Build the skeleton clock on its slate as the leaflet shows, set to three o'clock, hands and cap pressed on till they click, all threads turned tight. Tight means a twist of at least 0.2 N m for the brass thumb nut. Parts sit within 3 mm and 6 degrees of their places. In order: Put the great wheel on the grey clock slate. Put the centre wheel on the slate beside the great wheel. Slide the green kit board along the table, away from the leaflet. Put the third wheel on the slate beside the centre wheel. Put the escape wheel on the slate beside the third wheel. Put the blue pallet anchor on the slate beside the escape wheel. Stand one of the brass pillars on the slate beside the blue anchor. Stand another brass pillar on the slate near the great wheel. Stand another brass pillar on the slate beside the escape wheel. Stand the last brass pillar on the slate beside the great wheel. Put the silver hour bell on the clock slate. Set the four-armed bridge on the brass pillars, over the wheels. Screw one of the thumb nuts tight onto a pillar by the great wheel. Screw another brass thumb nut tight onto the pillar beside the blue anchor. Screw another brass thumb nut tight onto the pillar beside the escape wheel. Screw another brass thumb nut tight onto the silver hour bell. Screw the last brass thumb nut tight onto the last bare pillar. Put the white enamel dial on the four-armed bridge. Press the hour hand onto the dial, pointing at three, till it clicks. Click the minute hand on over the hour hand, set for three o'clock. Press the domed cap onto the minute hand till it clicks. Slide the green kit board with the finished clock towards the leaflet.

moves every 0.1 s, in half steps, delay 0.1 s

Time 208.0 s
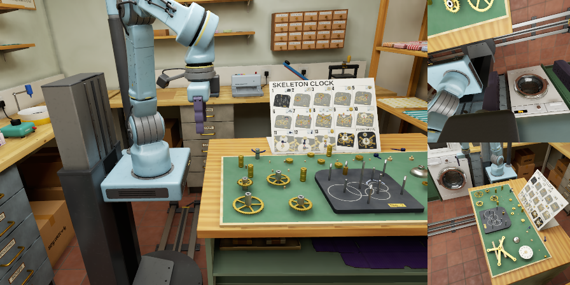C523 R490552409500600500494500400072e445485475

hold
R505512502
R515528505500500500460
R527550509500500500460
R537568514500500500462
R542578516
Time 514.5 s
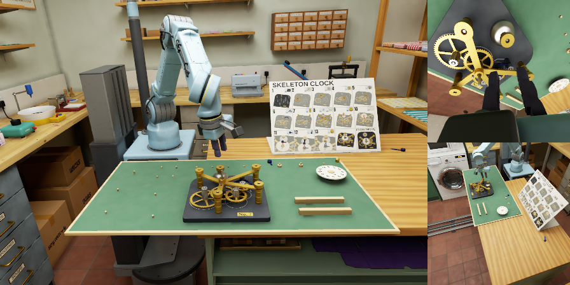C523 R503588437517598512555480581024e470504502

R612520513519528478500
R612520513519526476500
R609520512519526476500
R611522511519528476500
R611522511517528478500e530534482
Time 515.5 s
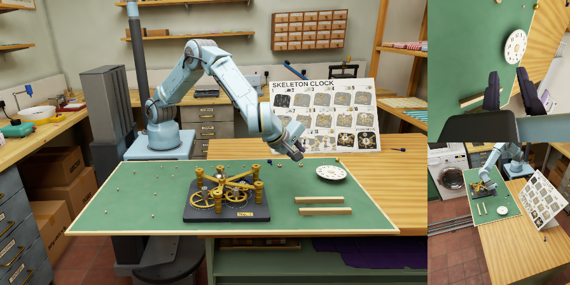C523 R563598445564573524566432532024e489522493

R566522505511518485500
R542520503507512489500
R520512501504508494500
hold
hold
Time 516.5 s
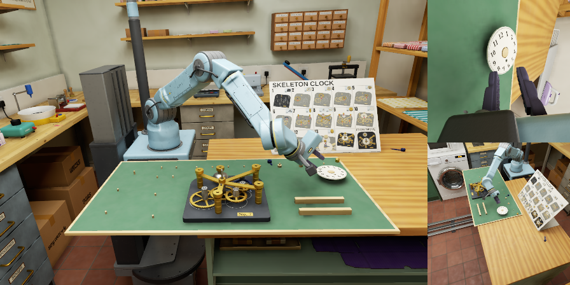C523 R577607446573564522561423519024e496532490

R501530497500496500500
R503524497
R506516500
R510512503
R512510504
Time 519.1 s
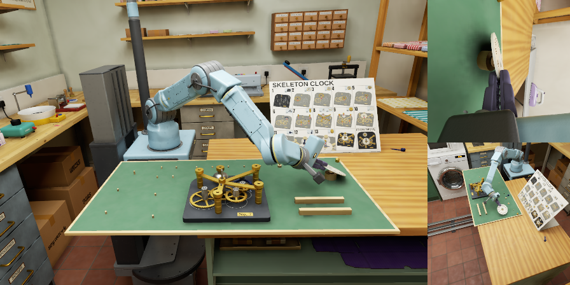C523 R584606447584546528543411515002e493539483

R460424490501508491500
R434434484502512489500
R416454482502512489500
R406474478501512487500
R404486479501512487500
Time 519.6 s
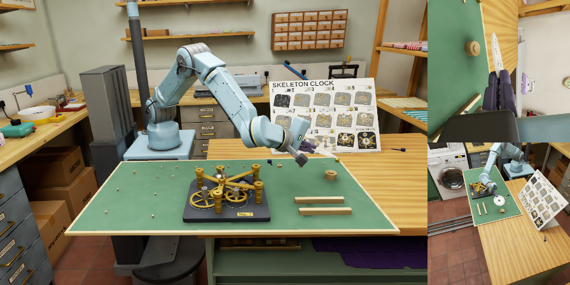C523 R570589444590539521537408511002e481524486

R403492477502512489500
R401492476502512489500e429480488
R402494477501512487500
R402494477501512487500
R402494477502512489500
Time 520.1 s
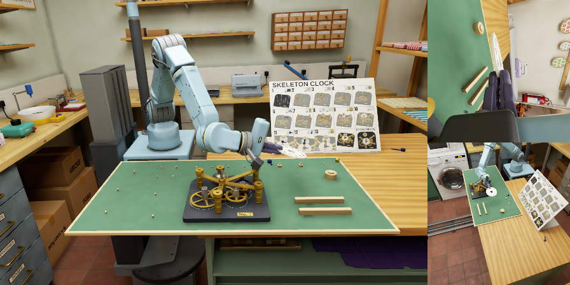C523 R543586437596527510527404506002e462517483

R401494476502512489500
R401492476501514487500
R403494477499514487500
R402498477499512487500e432504489
R402502477501512487500
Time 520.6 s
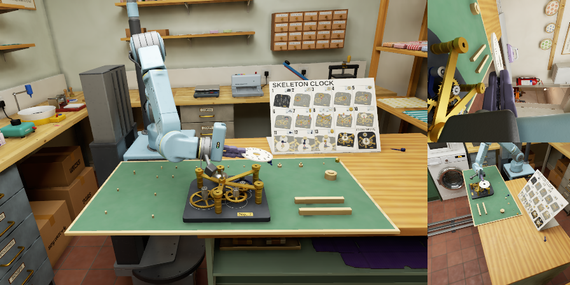C523 R515585430599516498516401502002e446515481

R411512478502512489500
R427522483501510491500
R453530488501508491500
R476530492
R495518498501502497500
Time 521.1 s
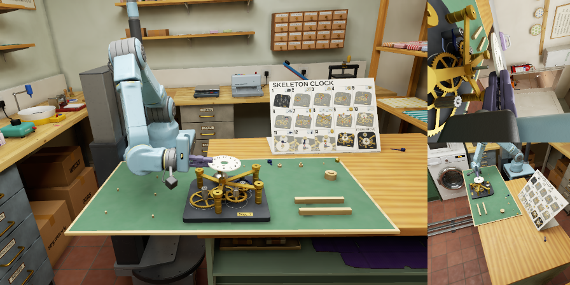C523 R494589424599506488506400500002e432520477

hold
R500500500
hold
hold
R498502501500496500500
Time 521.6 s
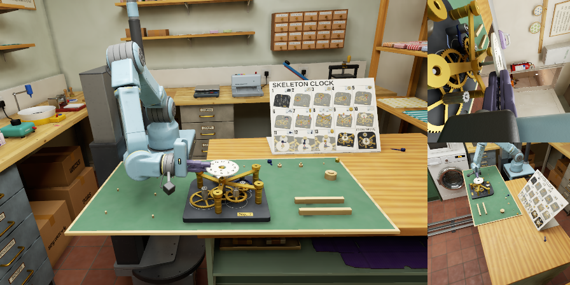C523 R493591424599505487505400499002e431522476

R497506499500494500500
R497510499
R500510500
R500514500
R500522500
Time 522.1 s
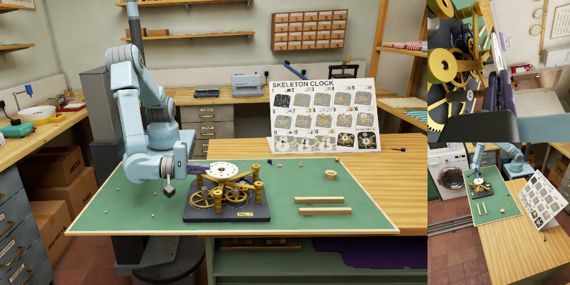C523 R492593424599505490505400499002e430524474

R500526500
R500522500
R500512500
R500504500
hold
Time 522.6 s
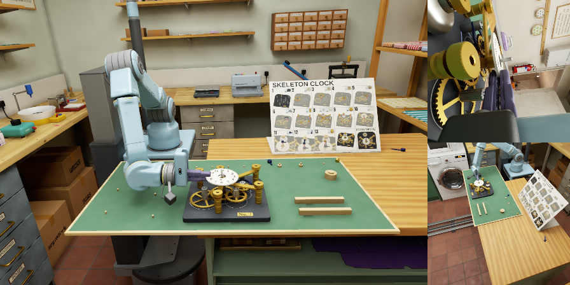C523 R492599424599505490505400499002e430527472

hold
hold
R500502500499498498500
R498506501
R498508501
R501508502
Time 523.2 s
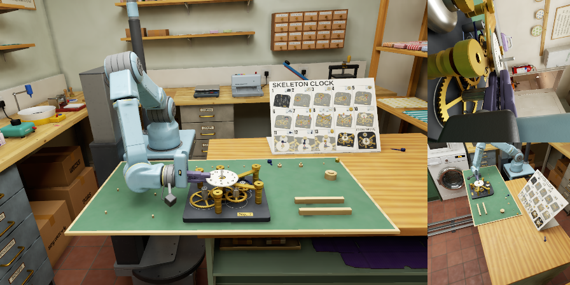C523 R492600424599504491504400500002e430528471

R500510500
R500510500
R500510500
R500508500
hold
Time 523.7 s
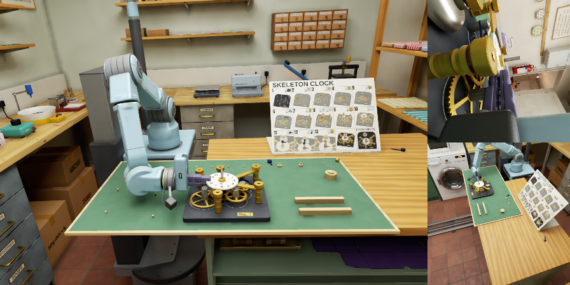C523 R492602424599504491504400500002e429530470

hold
hold
R500502500501500502510
R499504498501500502508
R497504499
R494502500
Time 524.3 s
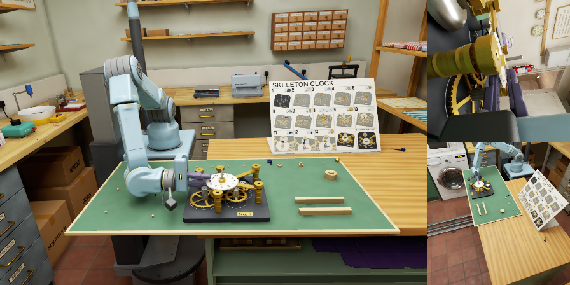C523 R492603424599505491505400500014e429531469

R485500501
R477500502
R474498504e476498505
R474496504
R482482503
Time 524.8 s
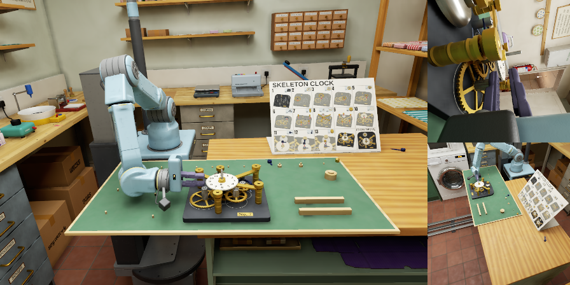C523 R487603424599505491505400500014e426531470

R494470500
R500466500
R500470500
R500484500
hold
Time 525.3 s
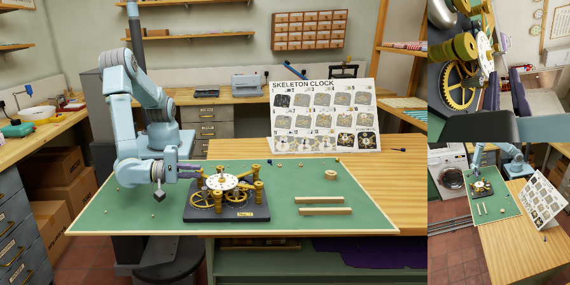C523 R486596425599505491505400500014e425526473

R502500499
hold
R500500500
hold
B500496500
B500484500
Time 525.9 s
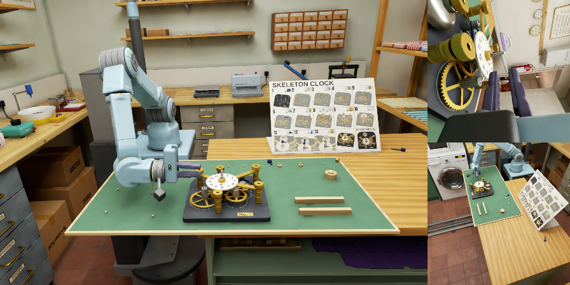C523 R486596424599505491505400500014e425525474

B500468500
B500457500
B500456500
B500463500
B500477500
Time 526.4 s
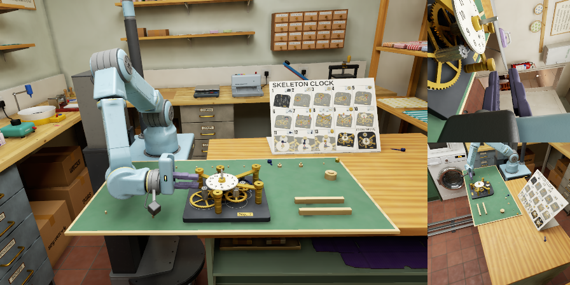C523 R485596408599505491505400500014e424525457

hold
hold
hold
hold
hold
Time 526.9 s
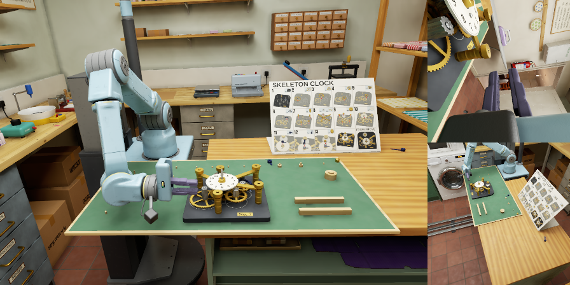C523 R484596402599505491505400500014e424525451

R502482506495488508500
R507462512489476517511
R523450532481462524500
R539454552477450530500
R551474566473444531500
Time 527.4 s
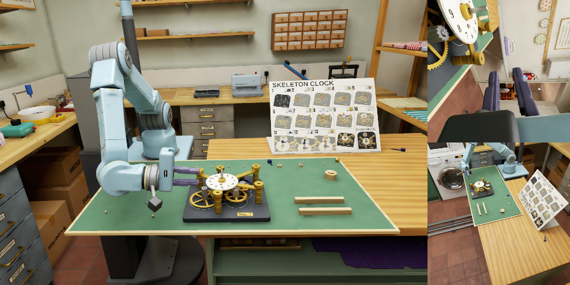C523 R487589406599516507515402510024e428519455

R559496576469442531500
R562514579466442528500
R563520581465440526500
R560524580464440524500e558482523
R561524577463440520500
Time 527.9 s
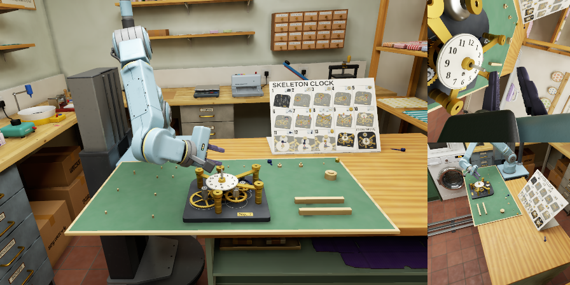C523 R502588426575549545525417550025e443511463

R558524574462440519500
R557524572461438517500
R560524574460438513500
R559522572461440510500
R560522569462438508500
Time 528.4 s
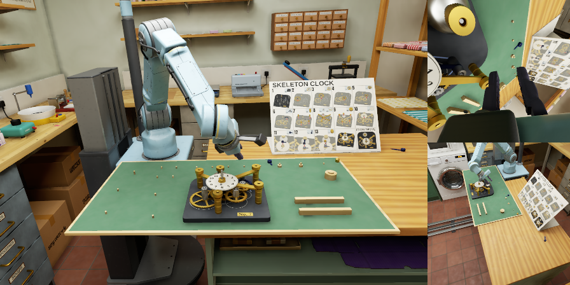C523 R518595447534578552496445584025e460506472

R562522568462436506500e557492543
R562522568461438504500e553492544
R562522568462438502500
R563524566463436499500
R564528561463436497500
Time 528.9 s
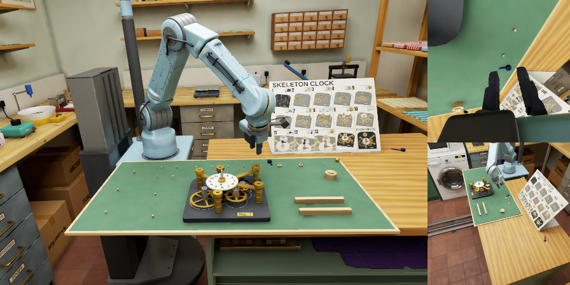C523 R535601467505595531447476581025e476504484

R555534556466442496500
R545540545473450495500
R530538527480462497500
R516532513486474497500
R503520503493486498500
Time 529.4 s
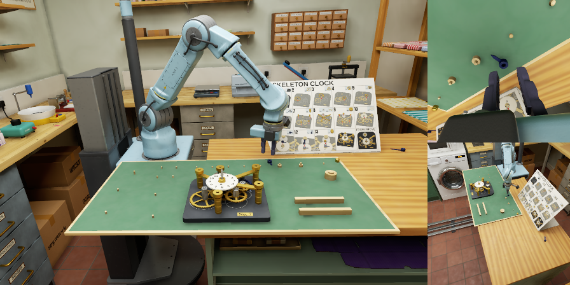C523 R549611480499600503412498548025e490506496

R500506500
hold
hold
R501506504500502500500
R500512506
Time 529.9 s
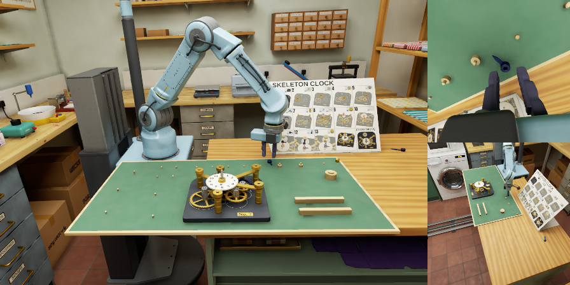C523 R549613481500600500410500543025e491506496

R500514504500502500500
R500512500
R500514500
R500516500
R498512501
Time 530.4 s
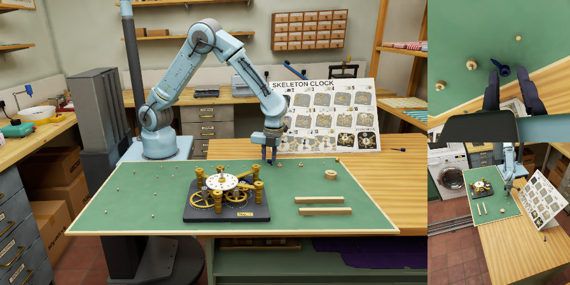C523 R549617482500600500410500544025e493508496

R498508501
hold
hold
R500500500500500500475
hold
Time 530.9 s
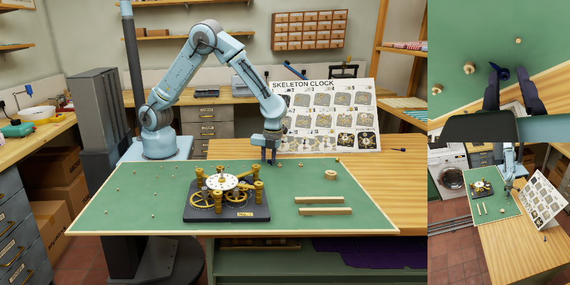C523 R549618482500600500410500544025e494509496

hold
hold
hold
hold
hold
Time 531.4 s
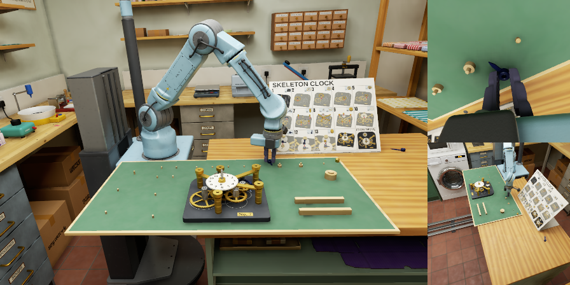C523 R549619482500600500410500544014e494509496

hold
R497478499
R496454495500498500500e471478502
R487440483500486500500
R476442471500472500500
R458444452500460500500
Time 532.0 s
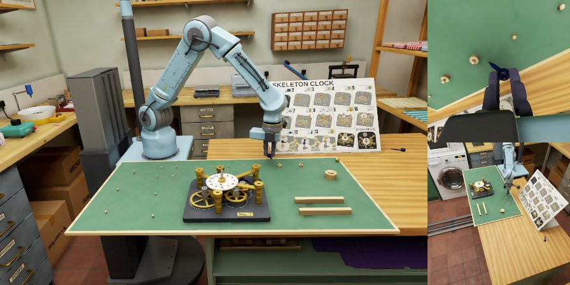C523 R548610480500600500408500540014e489505496

R444450436500452500500
R437460425500450500500
R435468424500450500500
R432474423500450500500
R434476420500450500500e442496466
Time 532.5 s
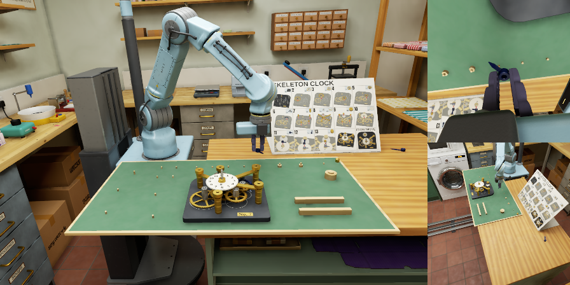C523 R533598463500600500400500498014e473499490

R434476420500450500500
R434476422500450500500
R434476422500448500500
R434478422500450500500
R437484425500454500500
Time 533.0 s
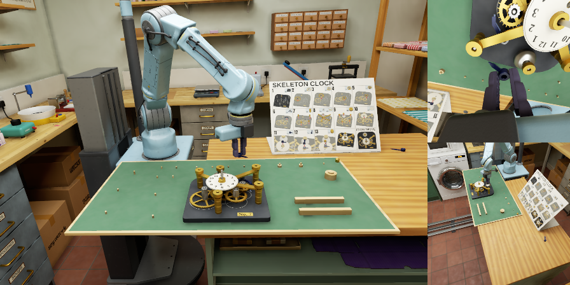C523 R515591441500600500412500452014e458498482

R445492435500460500500
R461506453500468500500
R476516471500478500500
R489512487498488501500
hold
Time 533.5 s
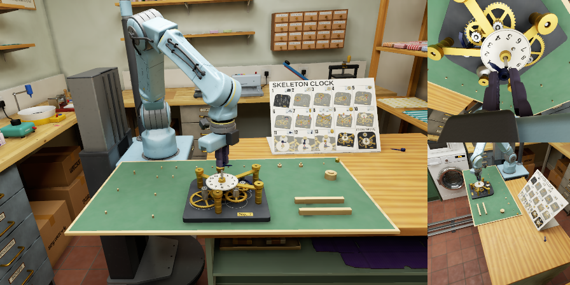C523 R502590425500600501433501426014e450501475

hold
hold
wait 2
R501500502
hold
hold
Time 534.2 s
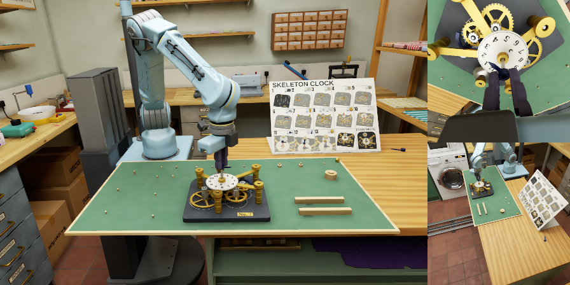C523 R502591425500600500434500424014e450501475

hold
R500502500
R500504500
R500508500
R501510502
R501510502
R500510500
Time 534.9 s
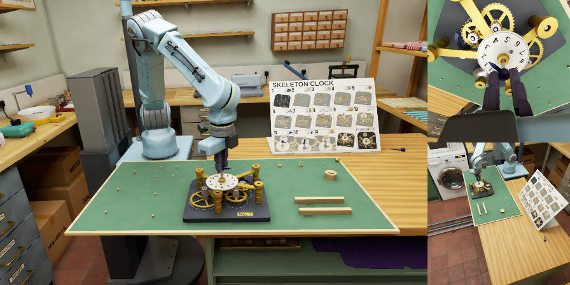C523 R502592425500600500434500425014e451502475

R500514500
R500498500
R501488502
hold
hold
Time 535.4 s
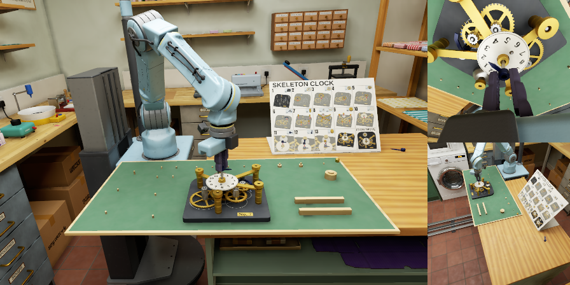C523 R502592425500600500434500425014e451502475

hold
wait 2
R500504500502500499500
R500506500
R501508502
R499506503
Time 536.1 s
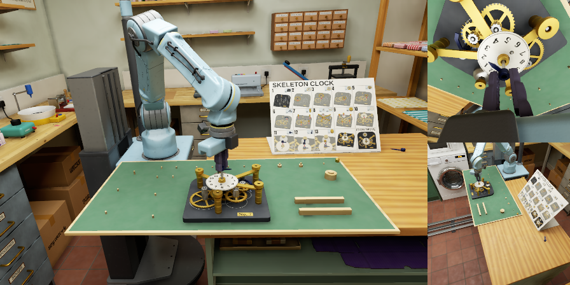C523 R502593425500600500435500424014e451502475

hold
R499502503
R499504503
hold
R499504503
R499504503
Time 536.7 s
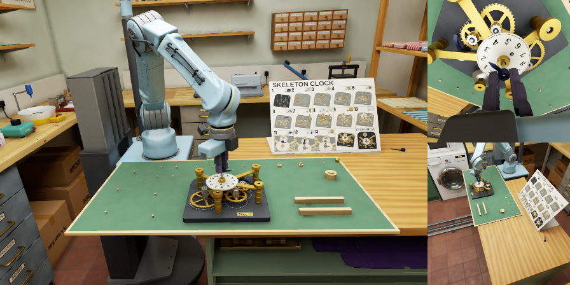C523 R502594425500600500435500424014e451502474

R501504502
R501504502
hold
R499502503
R499504503
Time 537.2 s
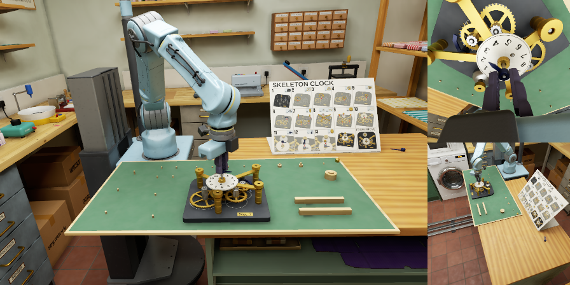C523 R502595425500600500435500424014e451503474

hold
R499504503
R499504503
R499504503
R499504503
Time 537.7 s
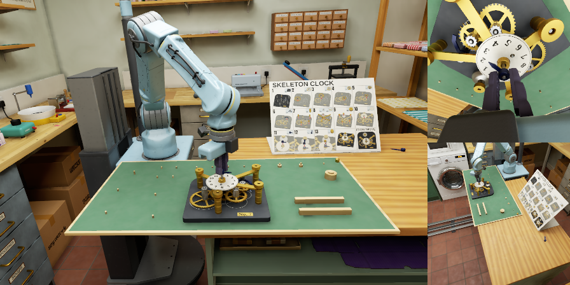C523 R502595425500600500435500424014e451503474

R499504503
R499504503
R499504503
R499504503
R499504503
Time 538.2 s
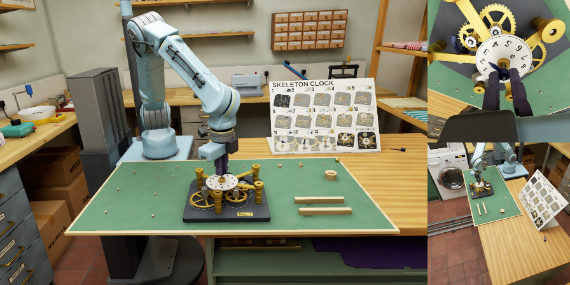C523 R502596425500600500435500424014e451503473

R499504503
R499504503
R499504503
R499504503
R499506503
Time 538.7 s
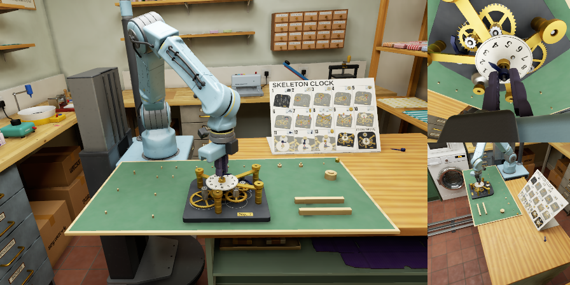C523 R502597425500600500435500424014e451503473

hold
hold
R499504503
hold
R499506503
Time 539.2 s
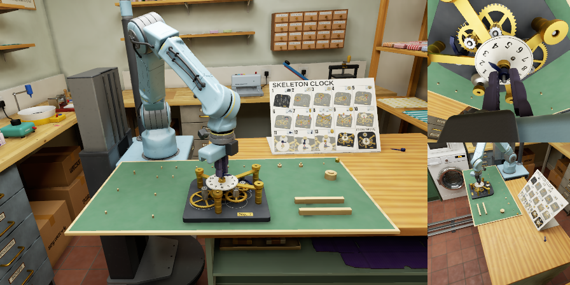C523 R502597425500600500435500424014e451503473

hold
hold
R499504503
R499506503
hold
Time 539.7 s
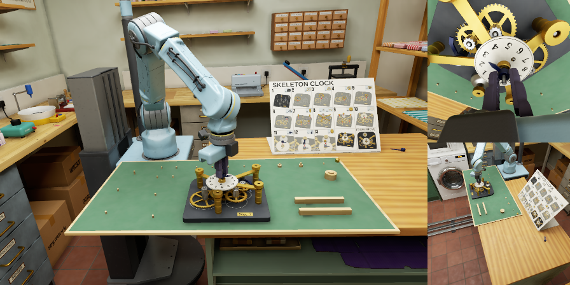C523 R502598425500600500435500424014e451504473

R499504503
R499504503
R499506503
hold
hold
R499506503
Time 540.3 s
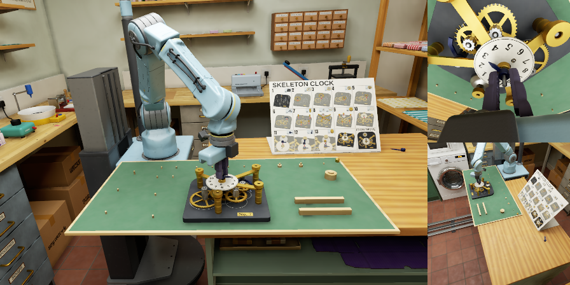C523 R502599425500600500435500424014e452504472

hold
R501506502
hold
R500506500
R500508500500498500500
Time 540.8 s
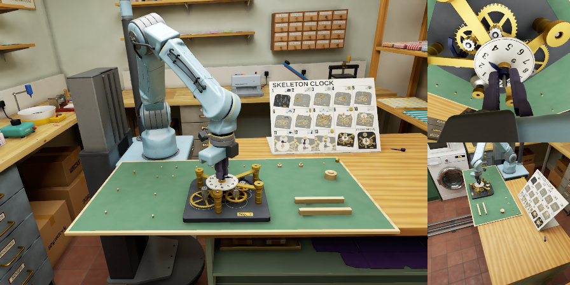C523 R502599425500600500435500424014e452504472

hold
R500506500
hold
R499506498
R500506500
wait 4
R497506499
hold
R496506501
hold
R496506501502502499500
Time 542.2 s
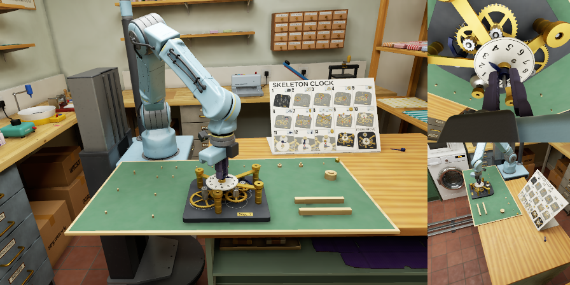C523 R502599425500600500435500424014e452504472

R499506503
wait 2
R501508502
R503508501
R502506499
hold
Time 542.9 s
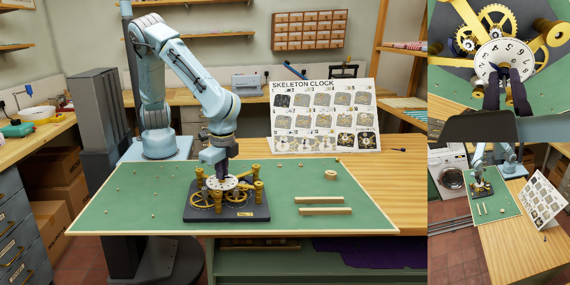C523 R502599425500600500435500424014e452504472

R501506497
R500506496
R499506496
R497506497
R496506495
R495506498
R493506498
R491508499500500500500
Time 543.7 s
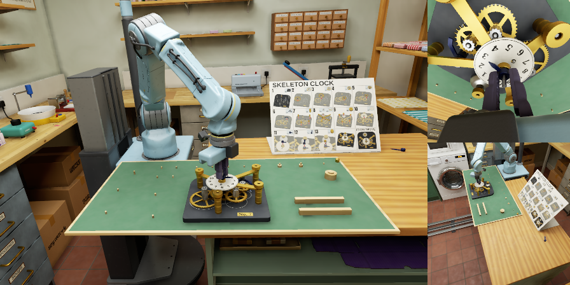C523 R502599425500600500435500424014e452504472

R492506501
hold
R491506504
R491508505
R491508505
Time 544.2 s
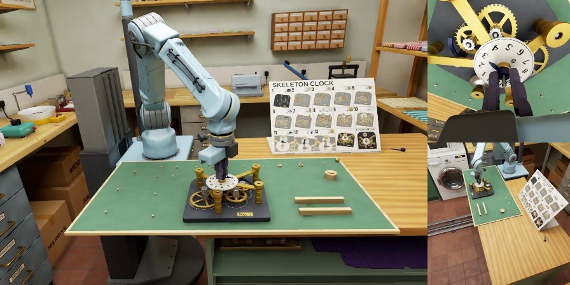C523 R502599425501600499435500424014e451504472

R493506505
R497508503503500501500
R500508500
R502508499503498501500
R503506497
R503506497
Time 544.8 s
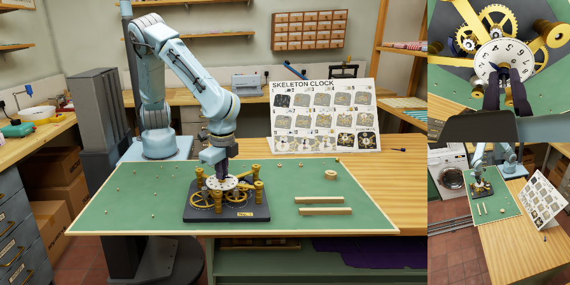C523 R502599425500600500436500423014e452504472

hold
R501508497
R501506497500502500500
R504506499
hold
R506506498
R507506497
R509506496
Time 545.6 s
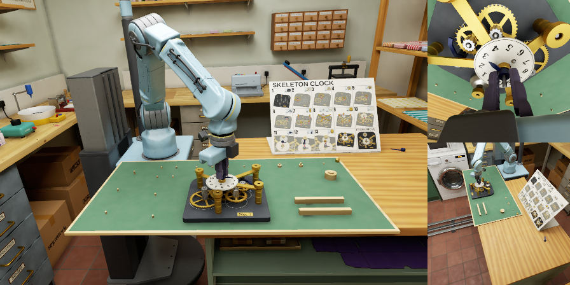C523 R502599425500600500435500424014e452504472

R511506496
R502502499500500500500
hold
hold
hold
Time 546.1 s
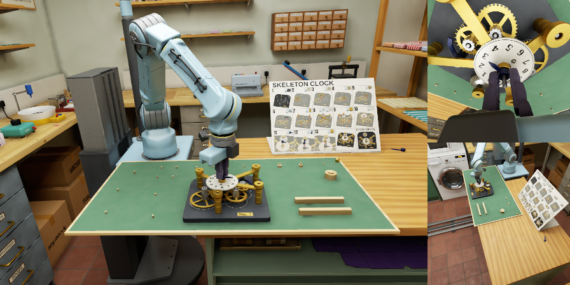C523 R502599425499600501435500424014e452504472

hold
R502506499
R502510499
R502516499
R500522500
hold
R500522500
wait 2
R500508500
R500496500
